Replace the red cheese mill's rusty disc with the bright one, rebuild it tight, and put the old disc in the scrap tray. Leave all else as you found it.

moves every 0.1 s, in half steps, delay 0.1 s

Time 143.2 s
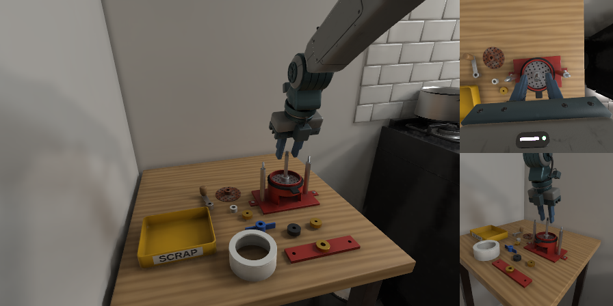C523 R535561393491594533597500525038e553470294

R477464466488450495500
R461506444485430492500
R450546429484418491500
R450570426484414488500
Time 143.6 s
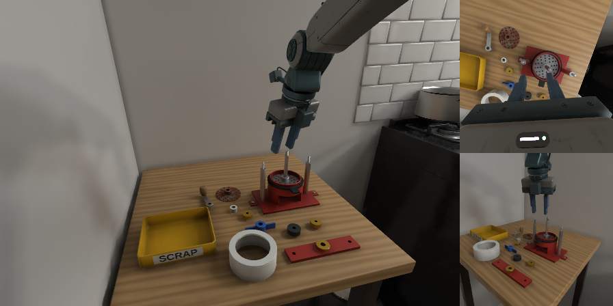C523 R528560383484597519576500565038e555469293

R456582429486414485500
R456588432491414484500
R461590436492414482500
R465588440495414482500
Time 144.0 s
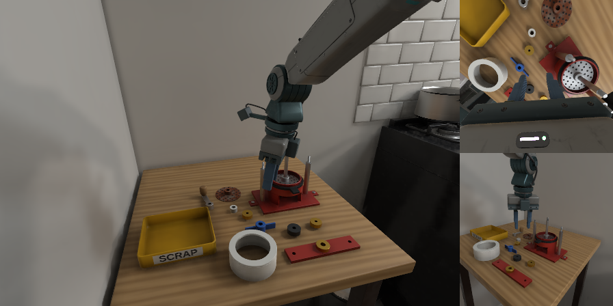C523 R518580367491600502517500598038e556473299

R472580454496422483500e494524537
R481560467499438486500e495520530
R489536482501458490500
hold
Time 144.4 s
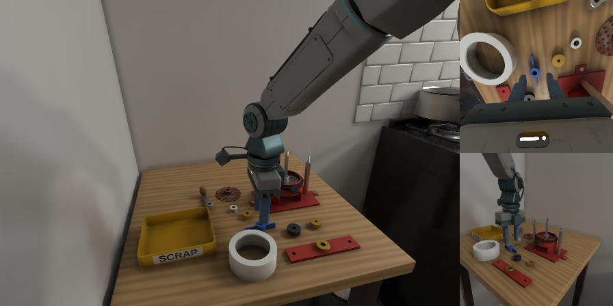C523 R515591361500600500480500598038e554477305

R500504500
R501500501
R500500500500500500500
R500506500
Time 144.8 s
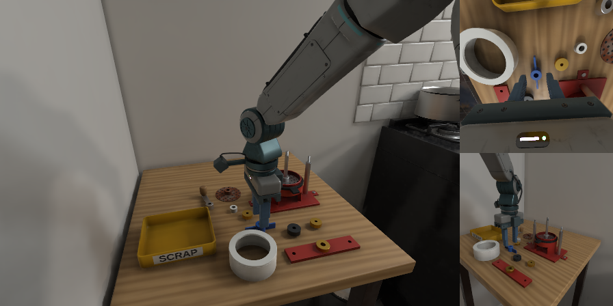C523 R515591361500600500478500597038e554477305

R500520500
R503530500
R503528500
R500520500
